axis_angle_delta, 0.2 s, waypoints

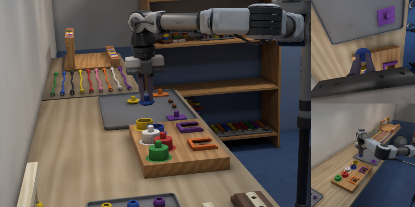R 730 70 109, 0 0 -100, -100 0 0, 14. Base. Camera 920 1574 481, -14 -96 -25, -99 15 -5

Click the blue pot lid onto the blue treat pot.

position: -0.1 5.5 0.2; rotation: 0.93 0.25 0.27 0.2; gripper: 0.7
base: 0.0 0.0 0.0
